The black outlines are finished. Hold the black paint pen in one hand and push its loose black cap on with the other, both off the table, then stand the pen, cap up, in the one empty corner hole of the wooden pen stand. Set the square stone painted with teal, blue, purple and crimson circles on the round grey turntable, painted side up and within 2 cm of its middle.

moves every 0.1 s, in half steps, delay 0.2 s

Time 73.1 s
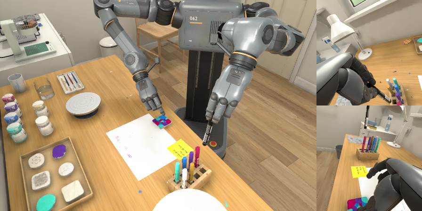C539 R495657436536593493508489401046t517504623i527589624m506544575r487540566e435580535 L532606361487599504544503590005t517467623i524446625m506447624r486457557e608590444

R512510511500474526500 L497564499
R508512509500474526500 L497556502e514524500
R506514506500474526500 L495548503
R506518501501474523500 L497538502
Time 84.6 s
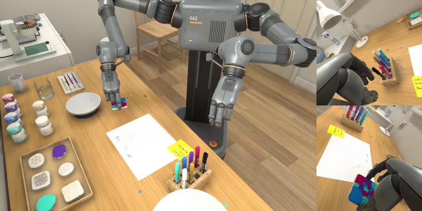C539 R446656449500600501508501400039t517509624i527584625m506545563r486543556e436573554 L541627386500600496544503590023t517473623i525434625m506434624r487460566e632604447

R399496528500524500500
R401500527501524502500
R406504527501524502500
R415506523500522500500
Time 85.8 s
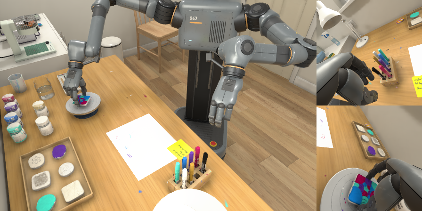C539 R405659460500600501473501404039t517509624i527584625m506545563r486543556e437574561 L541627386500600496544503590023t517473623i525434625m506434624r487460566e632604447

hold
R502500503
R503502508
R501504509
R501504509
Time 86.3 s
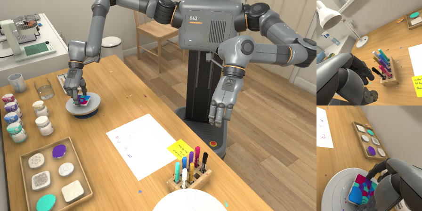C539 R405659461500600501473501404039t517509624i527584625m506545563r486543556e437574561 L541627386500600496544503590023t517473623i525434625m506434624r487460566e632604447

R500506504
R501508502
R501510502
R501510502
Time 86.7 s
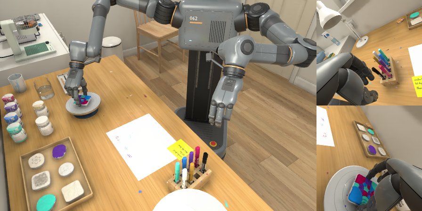C539 R406660462500600501473501404039t517509624i527584625m506545563r486543556e438574562 L541627386500600496544503590023t517473623i525434625m506434624r487460566e632604447

R500508500
R500508500
R500498500
hold
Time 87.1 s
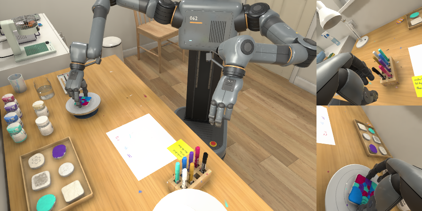C539 R406662462500600501473501404039t517509624i527584625m506545563r486543556e437574561 L541627386500600496544503590023t517473623i525434625m506434624r487460566e632604447

hold
hold
hold
hold
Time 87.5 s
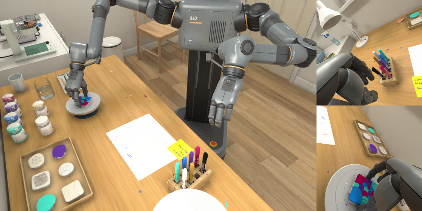C539 R405662462500600502473502404039t517509624i527584625m506545563r486543556e437574561 L541627386500600496544503590023t517473623i525434625m506434624r487460566e632605447

R500500500t501507500i500493500
Rt500501500i500499500
Rt500499500i500501500
Rt500498500i500501500
Rt500498500i500502500
Rt500497500i500502500
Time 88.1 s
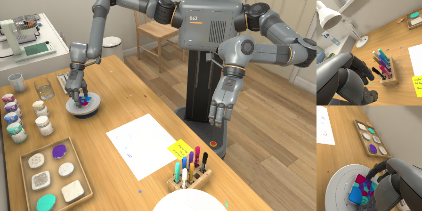C539 R406662462500600501473501404041t517507624i527585625m506545563r486543556e437574561 L541627386500600496544503590023t517473623i525434625m506434624r487460566e632604447

Rt500493500i501507500m500499504r500499503
Rt500494500m500500506r500497506
Rm500500506r500498507
Rm500500506r500498506
Rm500500505r500500505
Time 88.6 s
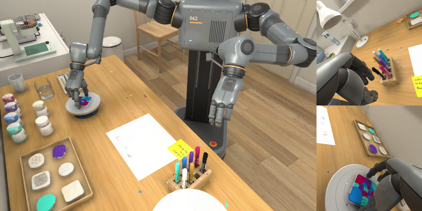C539 R406662462500600501473501404052t516500624i528592625m506545568r487541561e437574561 L541627386500600496544503590023t517473623i525434625m506434624r487460566e632604447

Rm500499505r500500503
R500490500
R501468502
R506448506
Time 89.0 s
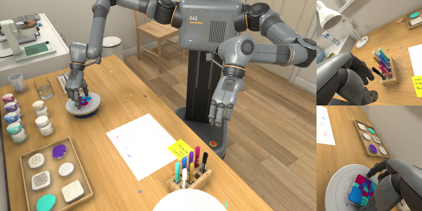C539 R406662462500600501473501404052t516500624i528593625m506544574r487540566e437574561 L541627386500600496544503590023t517473623i525434625m506434624r487460566e632604447

R517436515
R534442531
R552460545500500500500
R560478554
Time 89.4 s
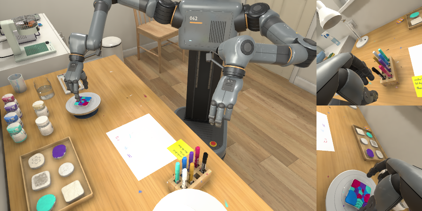C539 R408651464500600501473501404052t516500624i528593625m506544575r487540566e439573567 L541627386500600497544503590023t517473623i525434625m506434624r487460566e632604447

R557484552
R548488543e529506550
R538492533e525508539
R526496522e517506527
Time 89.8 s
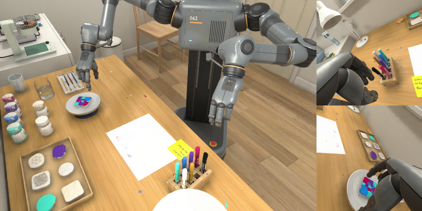C539 R420646475500600501473501404052t516500624i528593625m506544575r487540566e446573581 L541627386500600496544503590023t517473623i525434625m506434624r487460566e632604447

R512498511
R504500502
hold
hold
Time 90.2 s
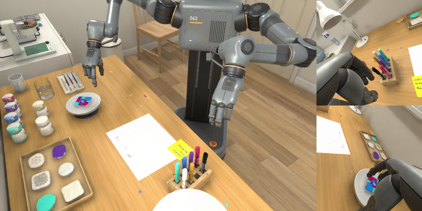C539 R424644479500600501473501404052t516500624i528593625m506544575r487540566e450574587 L541627386500600496544503590023t517473623i525434625m506434624r487460566e632604447

hold
hold
hold
hold
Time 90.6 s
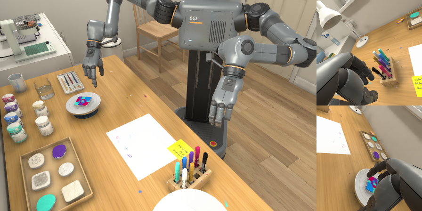C539 R424645479500600501473501404052t516500624i528593625m506544575r487540566e450574587 L541627386500600496544503590023t517473623i525434625m506434624r487460566e632605447

hold
hold
hold
hold
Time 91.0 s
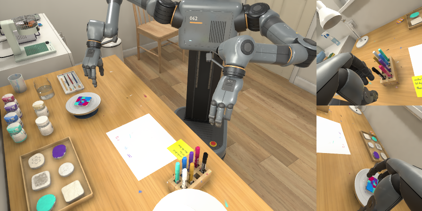C539 R424645479500600501473501404052t516500624i528593625m506544575r487540566e450574587 L541627386500600496544503590023t517473623i525434625m506434624r487460566e632605447

done
